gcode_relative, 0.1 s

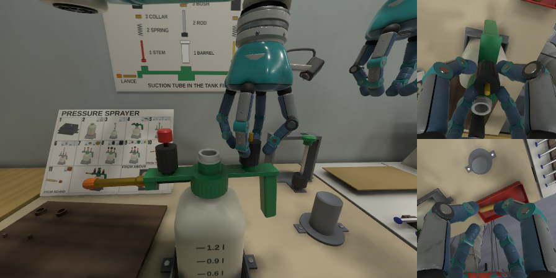R 501 -142 329, -1 0 -100, -76 -64 1, 29, tips 0 -21 123, 21 0 123, 0 21 123, -21 0 123. L 379 52 250, -1 1 -100, -17 -99 -1, 36, tips 0 25 123, 25 0 123, 0 -25 123, -25 0 123. Base. Head 22 17. Camera 164 34 321, 89 35 -30, 37 -93 0

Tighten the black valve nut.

T1 G91 G1 X0.0 Y0.0 Z0.0 A0.0 B0.0 C0.0 S29.0
T2 G91 G1 X0.0 Y0.0 Z0.0 A0.0 B-0.1 C11.0 S35.7
